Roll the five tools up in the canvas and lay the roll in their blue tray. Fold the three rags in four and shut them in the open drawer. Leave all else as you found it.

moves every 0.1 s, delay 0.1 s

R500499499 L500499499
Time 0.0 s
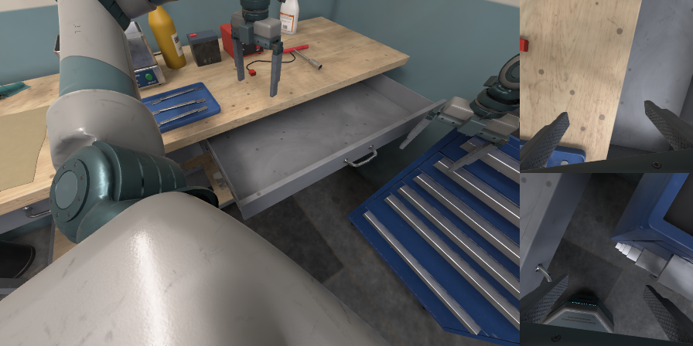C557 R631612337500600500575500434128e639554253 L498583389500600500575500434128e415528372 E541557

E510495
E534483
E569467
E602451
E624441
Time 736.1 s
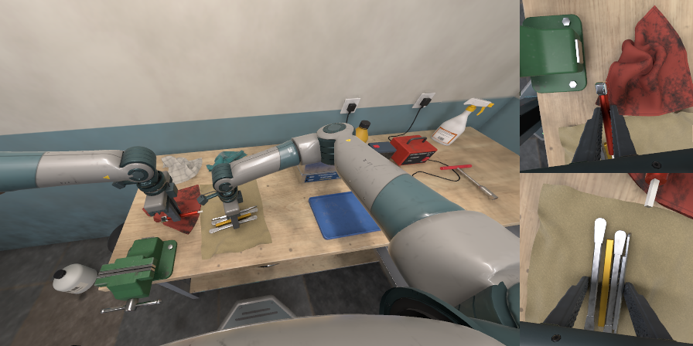C549 R474671337501600499470501595061e555581348 L426647327500600499477501597014e353556291 E492548

R501499498500500501496
R501499498
hold
hold
hold
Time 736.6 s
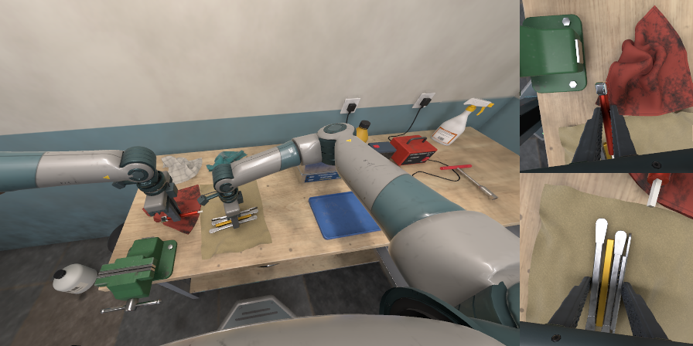C549 R474671336500600499470501595055e555581348 L426647328500600499477501597014e353556291 E492548

R502499499500500500460
R502499499500500500460
R502499499500500500460
R501499499500500500460
R501499499500500500460
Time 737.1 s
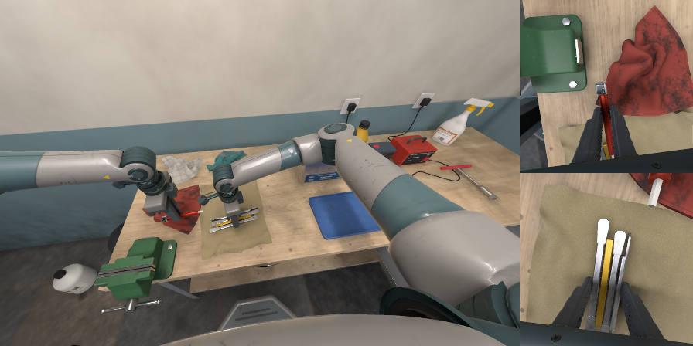C549 R474671336500600499470501595048e555581349 L426647328500600499477501597014e353556291 E492548

hold
hold
hold
hold
hold
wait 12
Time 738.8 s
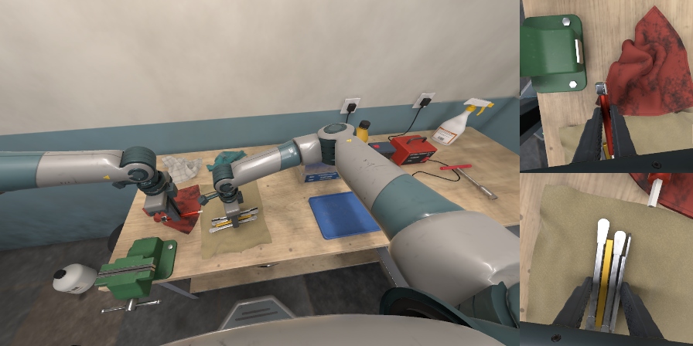C549 R474671336500600499470501595048e555581349 L426647328500600499477501597014e353556291 E492548

hold
hold
hold
hold
hold
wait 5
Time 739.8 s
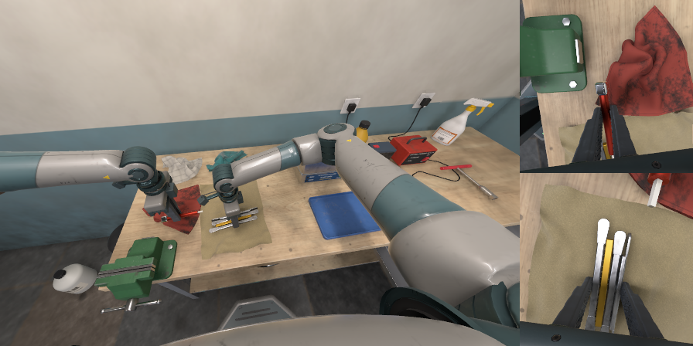C549 R474671336500600499470501595048e555581349 L426647328500600499477501597014e353556291 E492548

hold
hold
hold
hold
hold
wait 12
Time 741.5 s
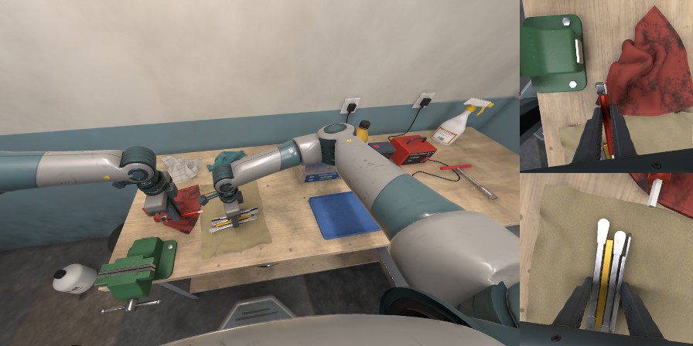C549 R474671336500600499470501595048e555581349 L426647328500600499477501597014e353556291 E492548

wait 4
R501497499
R501495499500501500500
R501493498500502500500
R501491498500503500500
R500491498500503500500
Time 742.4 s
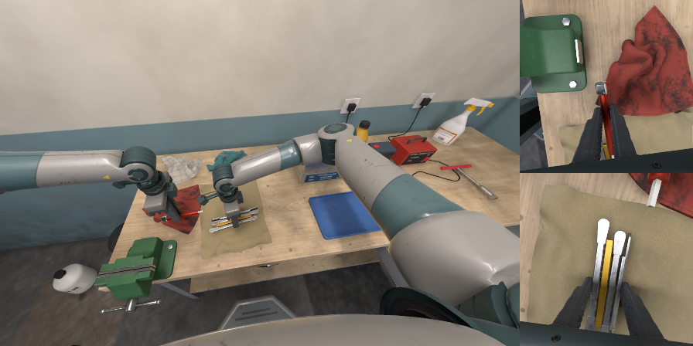C549 R474670336500600499471501596048e555581348 L426647327500600499477501597014e353556290 E492548

R500492498500504500500
R499494497500504500500
R498496497500505500500
hold
hold
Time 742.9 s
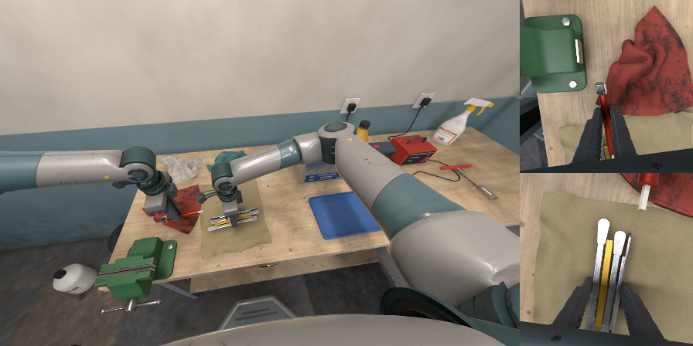C549 R474669335501600499476501597048e555580349 L426647327500600499477501597014e353556290 E492548

hold
hold
hold
hold
hold
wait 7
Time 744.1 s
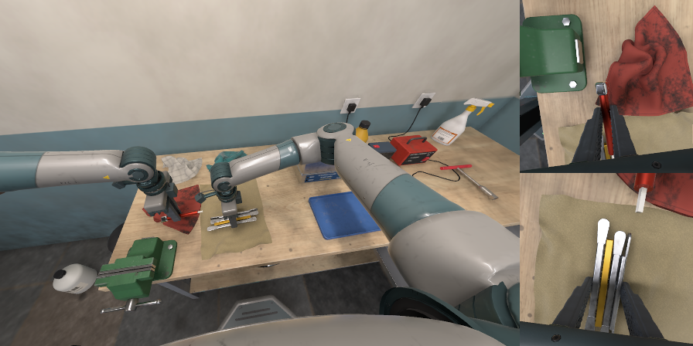C549 R473669335501600499477501597048e554580348 L426647327500600499477501597014e353556290 E492548

hold
hold
hold
hold
hold
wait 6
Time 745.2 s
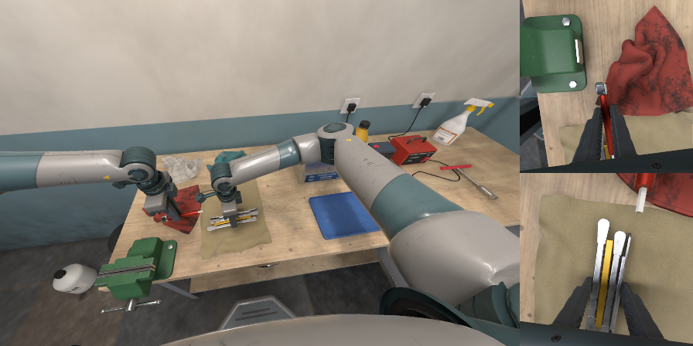C549 R473669335501600499477501597048e554580348 L426647327500600499477501597014e353556290 E492548

hold
hold
hold
hold
hold
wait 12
